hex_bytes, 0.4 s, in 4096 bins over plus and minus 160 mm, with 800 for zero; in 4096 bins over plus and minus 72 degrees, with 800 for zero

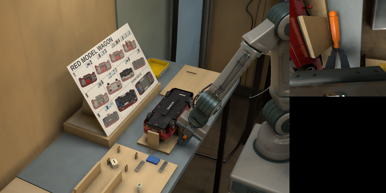R 127 964 1103, -35 92 19, 80 40 -45, 12. Camera 983, -1 57 82, 100 2 0

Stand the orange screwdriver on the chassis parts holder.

800800800800800800FF5
